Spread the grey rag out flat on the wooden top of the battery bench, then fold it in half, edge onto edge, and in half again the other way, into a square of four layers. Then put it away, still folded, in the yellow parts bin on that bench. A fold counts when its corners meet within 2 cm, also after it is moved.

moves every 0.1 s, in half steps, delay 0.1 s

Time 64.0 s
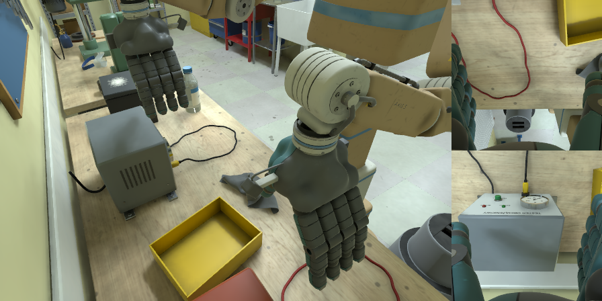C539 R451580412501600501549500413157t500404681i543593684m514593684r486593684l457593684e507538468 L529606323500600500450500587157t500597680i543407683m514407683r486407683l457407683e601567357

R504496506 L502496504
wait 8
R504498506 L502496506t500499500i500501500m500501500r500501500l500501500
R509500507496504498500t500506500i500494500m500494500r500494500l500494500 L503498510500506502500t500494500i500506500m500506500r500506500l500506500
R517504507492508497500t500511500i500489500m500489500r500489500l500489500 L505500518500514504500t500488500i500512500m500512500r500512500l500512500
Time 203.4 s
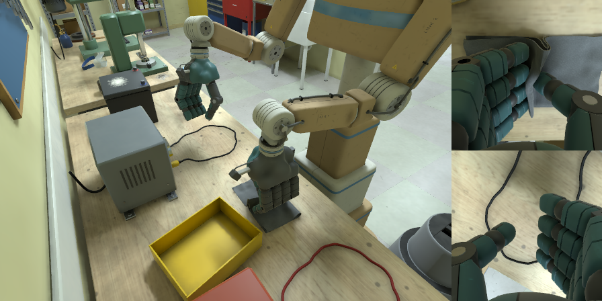C539 R475622451495597474413509549030t500471680i543526683m514526683r486526683l457526683e539590513 L523650375500600500451500587003t500521680i543493684m514493684r486493684l457493684e601590406

Lt500495500
Lt500495500
Lt500498499
L506504500t500495498i500503499m500503499r500503499l500503499
Lt500492497i500504498m500504498r500504498l500504498
hold
L506506502
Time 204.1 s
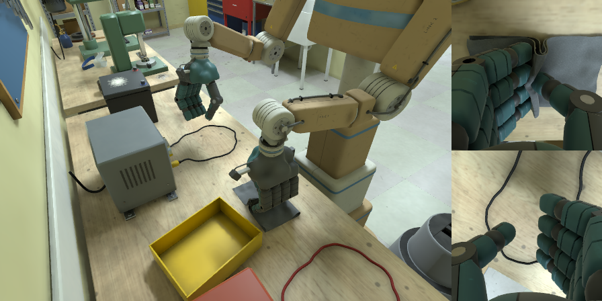C539 R475622451495597474413509549030t500471680i543526683m514526683r486526683l457526683e539590513 L523650374500600500451500587000t500519680i543496684m514496684r486496684l457496684e600590406

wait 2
L504492500500500500500
L506484500
L506464500500500504500
L506444500503500508500
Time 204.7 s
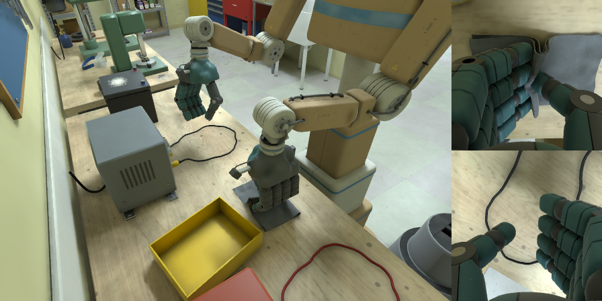C539 R475622451496597474413509549030t500471680i543526683m514526683r486526683l457526683e539590513 L524648374500600500451500587000t500519680i543496684m514496684r486496684l457496684e601590406

L508426495501504512500
L507420491499508514500
L507420489495514516500
L507424485491520519500
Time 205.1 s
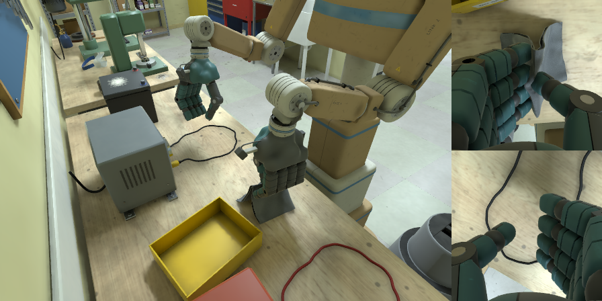C539 R475622451496597474413509549030t500471680i543526683m514526683r486526683l457526683e540590513 L524635373491600500454496589000t500519680i543496684m514496684r486496684l457496684e604591406

L509440483487532515500
L511460483485544509500
L511478483482556503500
L509488483480562500500
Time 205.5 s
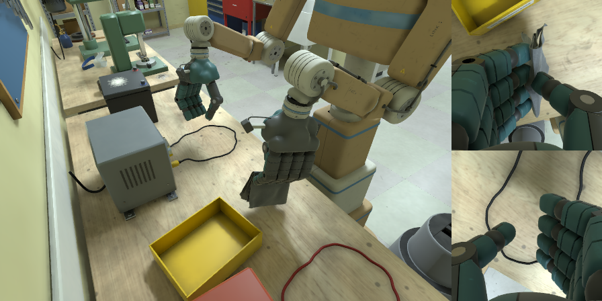C539 R475622451496597474413509549030t500471680i543526683m514526683r486526683l457526683e539590513 L526622370479598495481501598000t500519680i543496684m514496684r486496684l457496684e607592406

L511494481480564498500
L511496481480566498500
L511494481480568498500
L511492483480568500500
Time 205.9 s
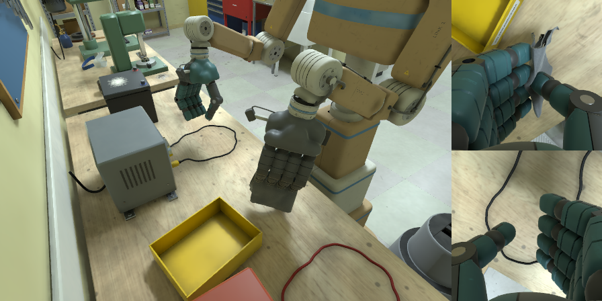C539 R475622451496597474413509549030t500471680i543526683m514526683r486526683l457526683e539590513 L527621365477597490529516594000t500519680i543496684m514496684r486496684l457496684e610593404

L513494483480566500500
L513494483478566500500
L511494481478568498500
L511494483480566498500
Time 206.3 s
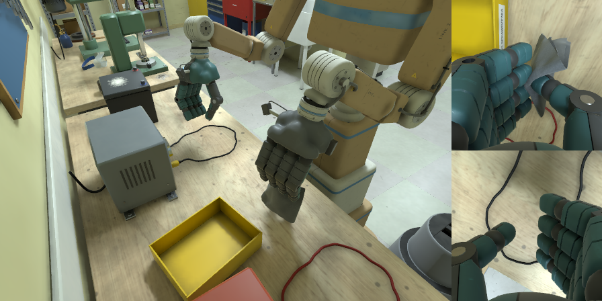C539 R475622451496597474413509549030t500471680i543526683m514526683r486526683l457526683e539590513 L529620361472595488570529565000t500519680i543496684m514496684r486496684l457496684e615594402

L509494485484554499500
L507496489488538501500
L506496496494520500500
hold
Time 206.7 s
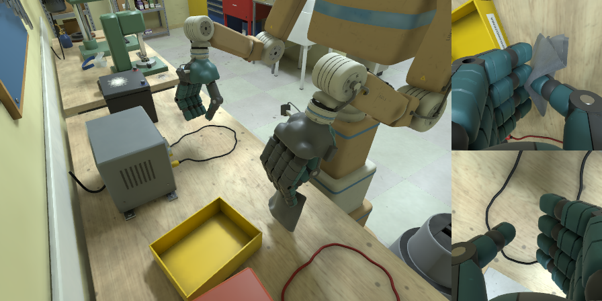C539 R475622451496597474413509549030t500471680i543526683m514526683r486526683l457526683e539590513 L530619358468594488588534533000t500519680i543496684m514496684r486496684l457496684e619594398

hold
hold
hold
hold
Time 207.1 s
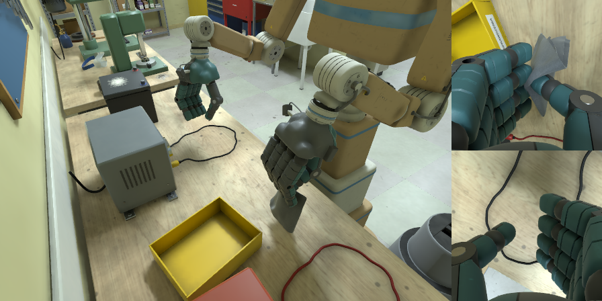C539 R475622451495597474413509549030t500471680i543526683m514526683r486526683l457526683e539590513 L530619358468594488588534532000t500519680i543496684m514496684r486496684l457496684e619594397

hold
hold
hold
hold
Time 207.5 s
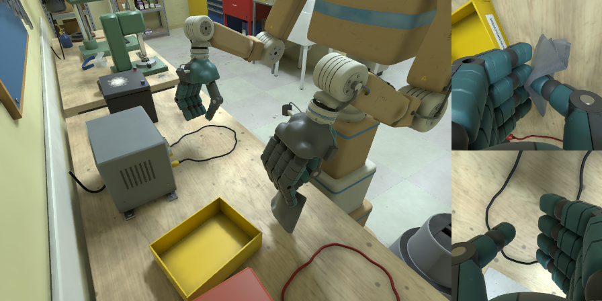C539 R475622451495597474413509549030t500471680i543526683m514526683r486526683l457526683e539590513 L530619358468594488588534532000t500519680i543496684m514496684r486496684l457496684e619594397

hold
hold
hold
hold
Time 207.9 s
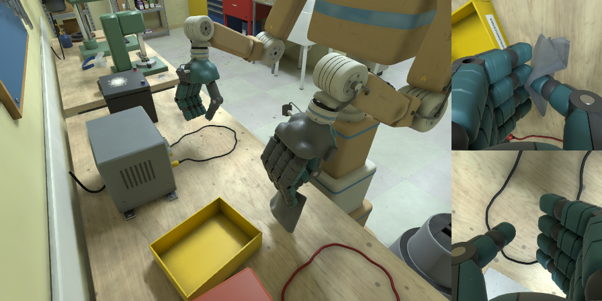C539 R475622451495597474413509549030t500471680i543526683m514526683r486526683l457526683e539590513 L530619358468594488588534532000t500519680i543496684m514496684r486496684l457496684e619594397

hold
hold
hold
hold
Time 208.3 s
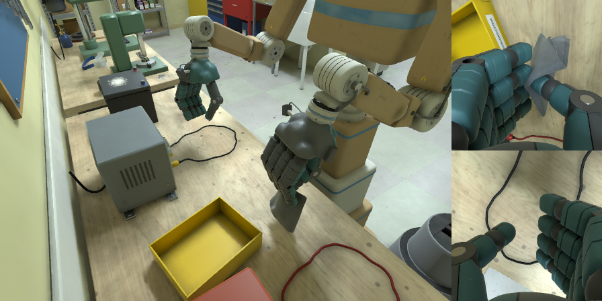C539 R475622451495597474413509549030t500471680i543526683m514526683r486526683l457526683e539590513 L530619358468594488588534532000t500519680i543496684m514496684r486496684l457496684e619594397

hold
hold
L492500497500502496500
L481504493502502494500
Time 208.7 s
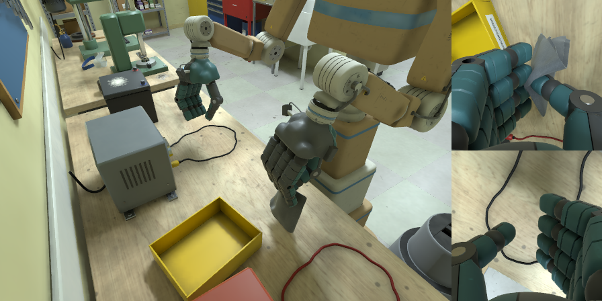C539 R475622451495597474413509549030t500471680i543526683m514526683r486526683l457526683e539590513 L530619358468594488588534532000t500519680i543496684m514496684r486496684l457496684e619594397

L473508492503500492500
L475512492503500490500
L494514498501500492500
L519518509502500496500
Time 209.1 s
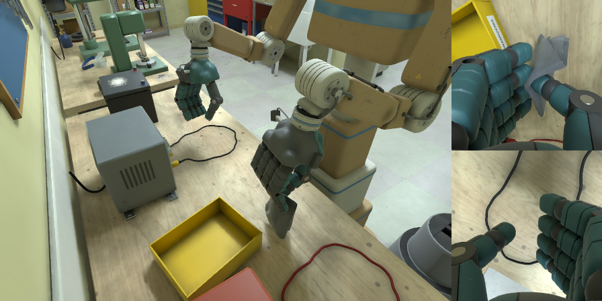C539 R475622451495597474413509549030t500471680i543526683m514526683r486526683l457526683e539590513 L525622357475596491591527532000t500519680i543496684m514496684r486496684l457496684e612592394

L539520515
L547520516498500502500
L550522518498500504500
L548524518499500508500
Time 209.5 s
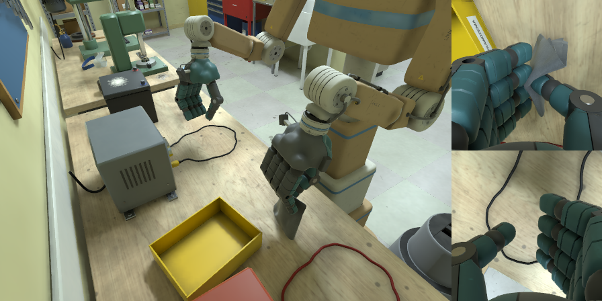C539 R475622451495597474413509549030t500471680i543526683m514526683r486526683l457526683e540590514 L533627359475596490591527532000t500519680i543496684m514496684r486496684l457496684e618594398

L545526517497500510500
L545530517495500512500
L543532517495500514500
L543532517495500516500
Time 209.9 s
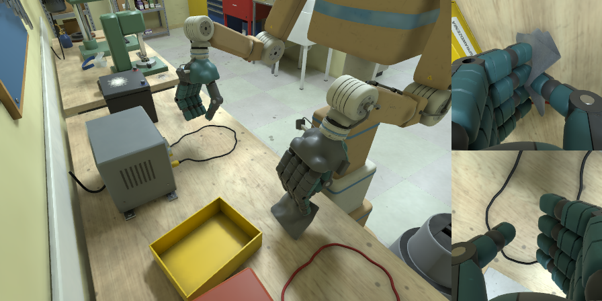C539 R475622451496597474413509549030t500471680i543526683m514526683r486526683l457526683e539590513 L542634363467594488588535532000t500519680i543496684m514496684r486496684l457496684e631597408

L543530517493500517500
L543530515493500517500
L541530515495500516500
L541528515495500514500
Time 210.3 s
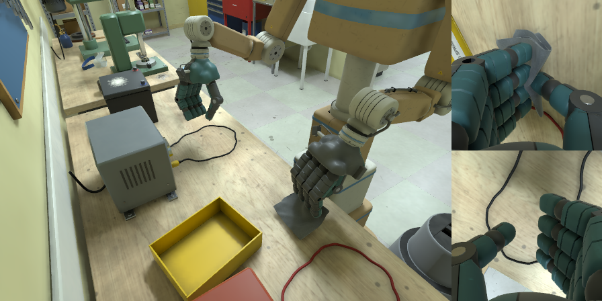C539 R475622451496597474413509549030t500471680i543526683m514526683r486526683l457526683e539590513 L550641366456588484583547530000t500519680i543496684m514496684r486496684l457496684e646597420

L537524515495500512500
L533520514495500510500
L527514510497500508500
L519508507
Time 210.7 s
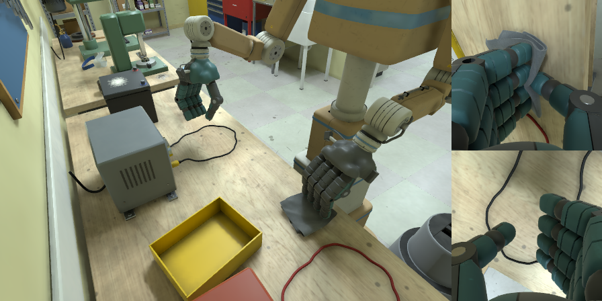C539 R475622451496597474413509549030t500471680i543526683m514526683r486526683l457526683e539589513 L558646368449584481579555528000t500519680i543496684m514496684r486496684l457496684e658595429

L510502503
hold
L502498500
hold
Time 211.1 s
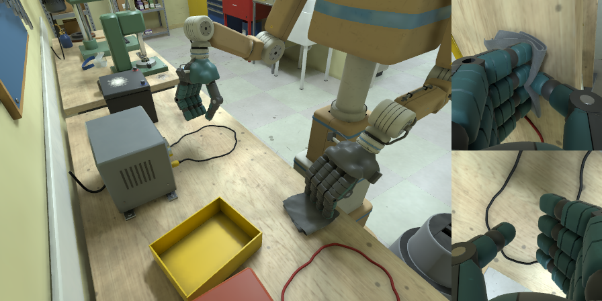C539 R475622451496597474413509549030t500471680i543526683m514526683r486526683l457526683e539589513 L559647369448583481578556528000t500519680i543496684m514496684r486496684l457496684e661594431

L500496500
L494486500502502498500
L484474499502502496500
L472458496503502492500
L460446495505502488500
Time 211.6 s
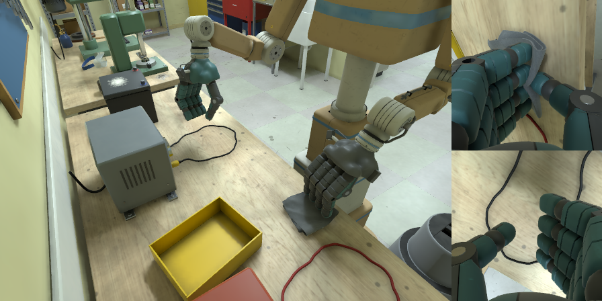C539 R475622451495597474413509549030t500471680i543526683m514526683r486526683l457526683e539589513 L558645369449584482579554528000t500519680i543496684m514496684r486496684l457496684e659594429

L451436492505502486500
L449432490505500486500
L447430486505500486500
L446430482505500486500
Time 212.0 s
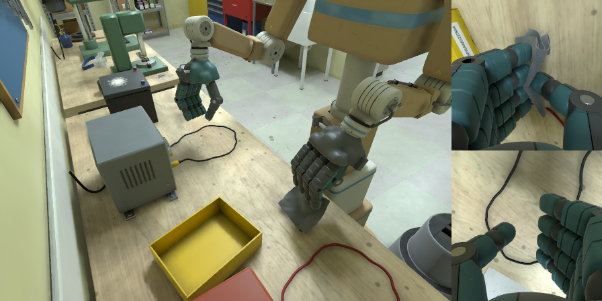C539 R475622451495597474413509549030t500471680i543526683m514526683r486526683l457526683e539589513 L548632367457589485584545529000t500519680i543496684m514496684r486496684l457496684e643598420

L444430480505500486500
L440430479505500488500
L436434479503500490500
L432440477502500494500
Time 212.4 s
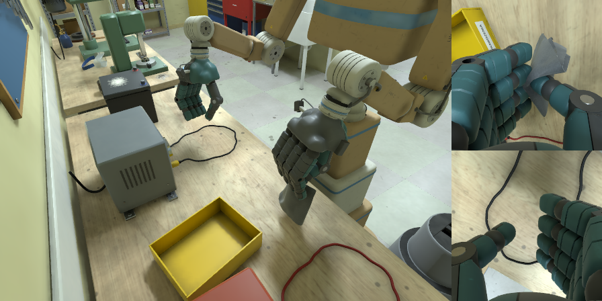C539 R475622451495597474413509549030t500471680i543526683m514526683r486526683l457526683e539590513 L535618363466594489588535530000t500519680i543496684m514496684r486496684l457496684e623596403

L430448477502500494500
L426454476503500492500
L420468472503502490500
L415480470505500486500
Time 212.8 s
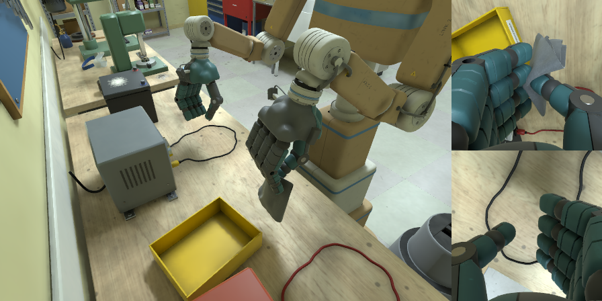C539 R475622451495597474413509549030t500471680i543526683m514526683r486526683l457526683e540590513 L520607358473596491591529531000t500519680i543496684m514496684r486496684l457496684e604588390

L415490470507500483500
L418492472507500483500
L426502476507500481500
L436508481507500481500
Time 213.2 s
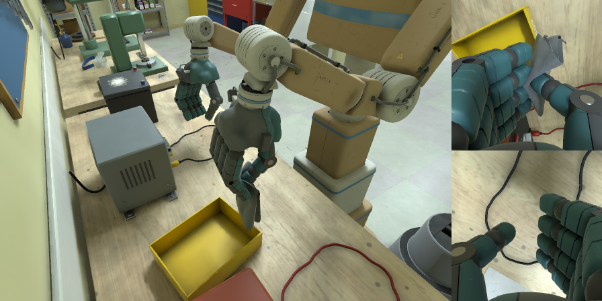C539 R475622451495597474413509549030t500471680i543526683m514526683r486526683l457526683e540590513 L501605351486599495594515532000t500519680i543496684m514496684r486496684l457496684e584572380

L451520484505500486500
L463530487503500490500
L481542493502500494500
L498548498
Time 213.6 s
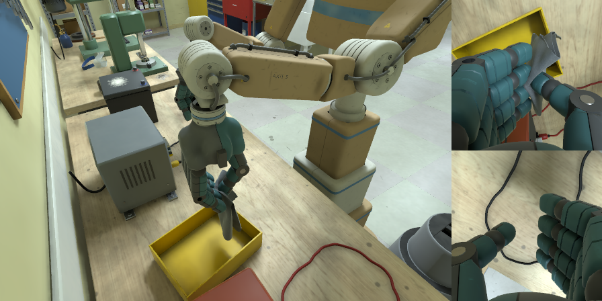C539 R475622451495597474413509549030t500471680i543526683m514526683r486526683l457526683e540590514 L489610348500600500595500532000t500519680i543496684m514496684r486496684l457496684e568554376

L506544502
L508532501
L504514502
hold
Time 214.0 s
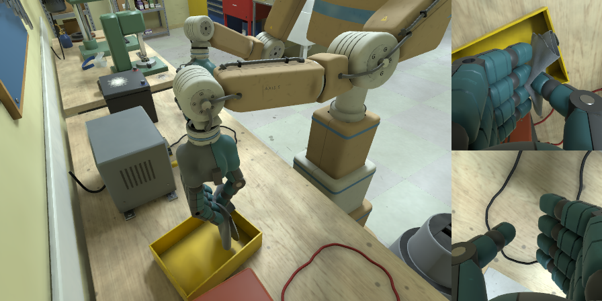C539 R475622451495597474413509549030t500471680i543526683m514526683r486526683l457526683e540590514 L488619347501600500595499532000t500519680i543496684m514496684r486496684l457496684e567552377

hold
hold
hold
hold
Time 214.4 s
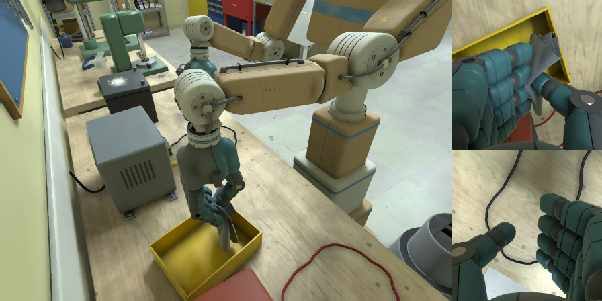C539 R475622451495597474413509549030t500471680i543526683m514526683r486526683l457526683e540590514 L488620347500600500595500532000t500519680i543496684m514496684r486496684l457496684e567553377

L508496503
L510496503
hold
hold
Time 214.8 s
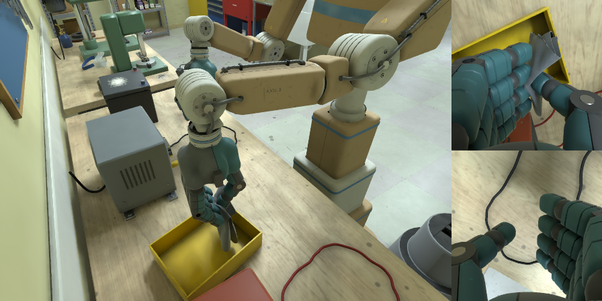C539 R475622451495597474413509549030t500471680i543526683m514526683r486526683l457526683e540590514 L488620347500600500595500532000t500519680i543496684m514496684r486496684l457496684e567554377

hold
hold
hold
hold
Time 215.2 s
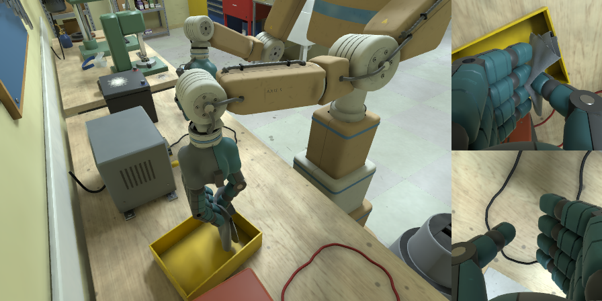C539 R475622451495597474413509549030t500471680i543526683m514526683r486526683l457526683e540590514 L489620347500600500595500532000t500519680i543496684m514496684r486496684l457496684e567554377

L513498507500490500500
L521500512500476500500
L532506520500462502500
L540508525502454504500
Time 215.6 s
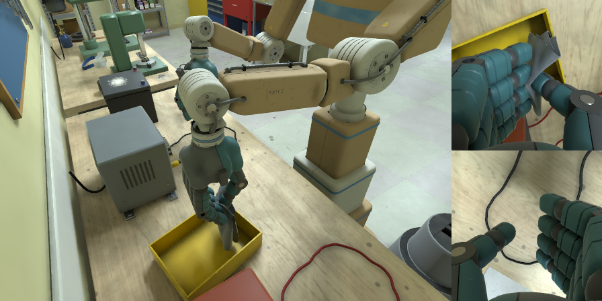C539 R475622451496597474413509549030t500471680i543526683m514526683r486526683l457526683e540590514 L490620348500600500592500540000t500519680i543496684m514496684r486496684l457496684e569556378

L544514531504458506500
L545514533505466508500
L545512535505474510500
L543510535507476512500
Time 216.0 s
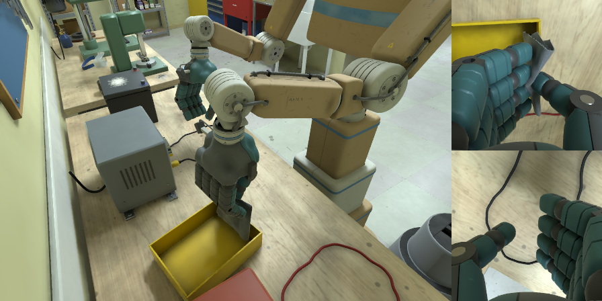C539 R475622451496597474413509549030t500471680i543526683m514526683r486526683l457526683e540590514 L498623354495600502576503565000t500519680i543496684m514496684r486496684l457496684e580570382

L543504539509480513500
L545498541509484515500
L546492545511486517500
L544492547511486517500
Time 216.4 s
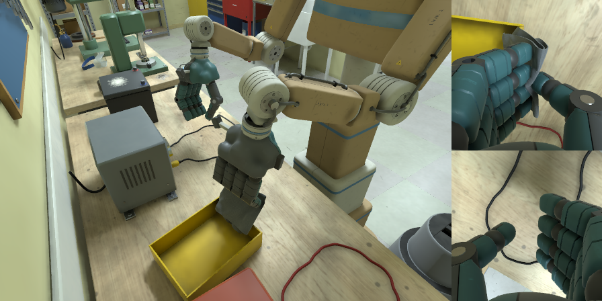C539 R475622451496597474413509549030t500471680i543526683m514526683r486526683l457526683e540590514 L507624362484599505564506577000t500519680i543496684m514496684r486496684l457496684e593582388

L542490549515482515500
L540488551523478512500
L536484553533470510500
L534482558540462505500
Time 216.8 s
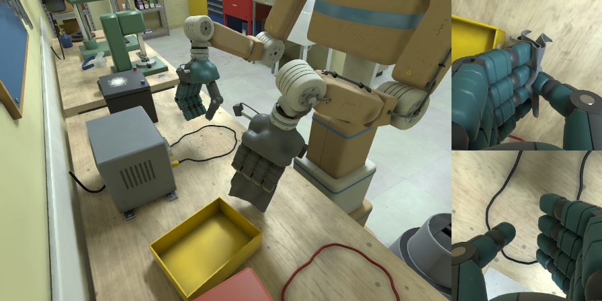C539 R475622451496597474413509549030t500471680i543526683m514526683r486526683l457526683e540590513 L515622371472595511554506584000t500519680i543496684m514496684r486496684l457496684e606590395

L533482560546460502500
L531484560548460500500
L524488552546460492500
L515492545545462483500
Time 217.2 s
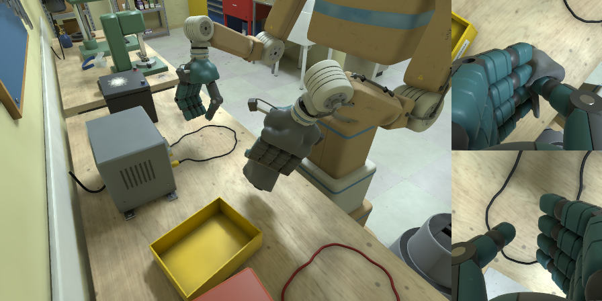C539 R475622451496597474413509549030t500471680i543526683m514526683r486526683l457526683e539590513 L521619384463588529529481594000t500519680i543496684m514496684r486496684l457496684e617594397

L509494539544462475500
L507496536544462471500
L507498536544464471500
L509498535542466473500
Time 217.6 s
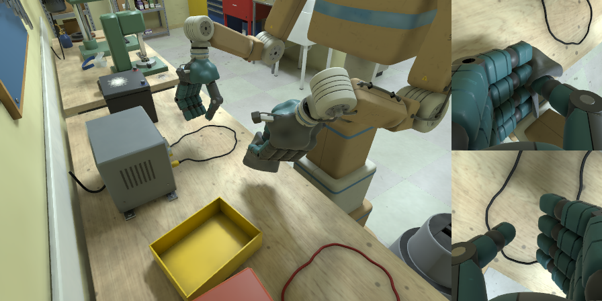C539 R475622451496597474413509549030t500471680i543526683m514526683r486526683l457526683e539590513 L524617394463581546496450586000t500519680i543496684m514496684r486496684l457496684e619594396

L508498527534472477500
L506496520523482484500
L505498510512492493500
hold
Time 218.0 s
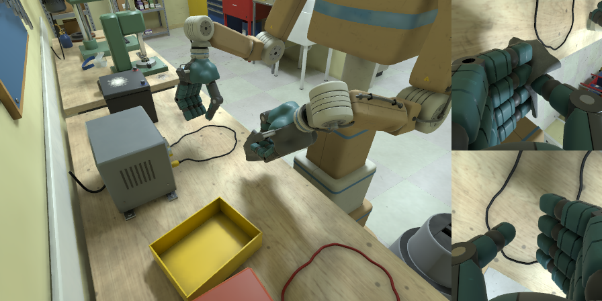C539 R475622451495597474413509549030t500471680i543526683m514526683r486526683l457526683e540590513 L525617401466573560466431564000t500519680i543496684m514496684r486496684l457496684e620594395

L502498500500500500500
hold
hold
hold
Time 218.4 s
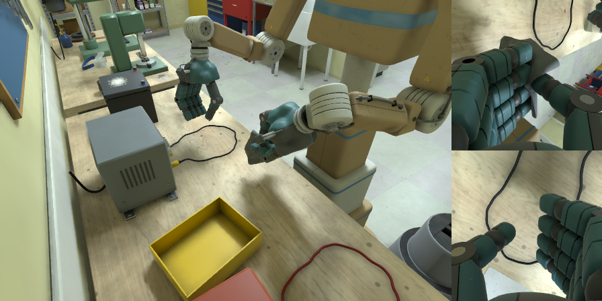C539 R475622451495597474413509549030t500471680i543526683m514526683r486526683l457526683e539590513 L525618401466572560464430562000t500519680i543496684m514496684r486496684l457496684e620594395

hold
hold
hold
hold
